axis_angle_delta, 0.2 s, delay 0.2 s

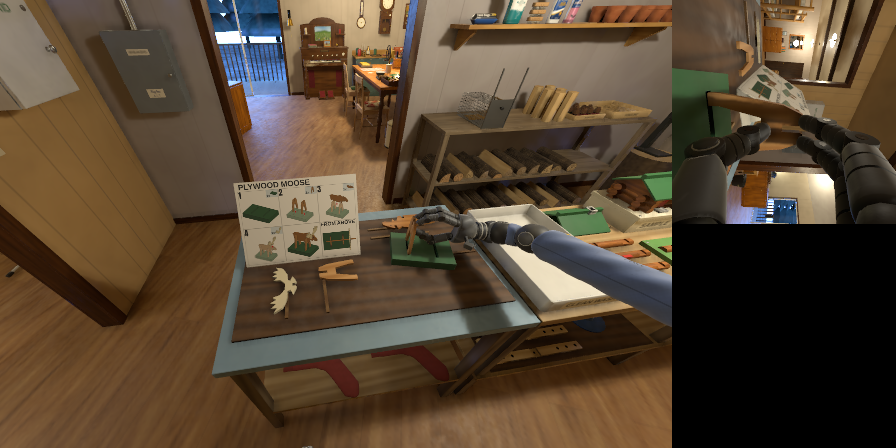R 800 -182 147, -3 100 1, -1 -1 100, 35, tips 0 -29 176, 15 28 178, -15 28 178. Base. Head 9 41. Camera 140 5 699, 74 12 -66, 16 -99 -1

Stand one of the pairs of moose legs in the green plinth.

position: 0.0 0.0 -0.7; rotation: -0.02 1.00 0.05 0.5; gripper: 2.1; thumb: 0.0 2.5 -1.0; index: 0.0 -2.0 -0.7; middle: 0.0 -2.0 -0.7
base: 0.0 0.0 0.0
head: -0.1 0.0
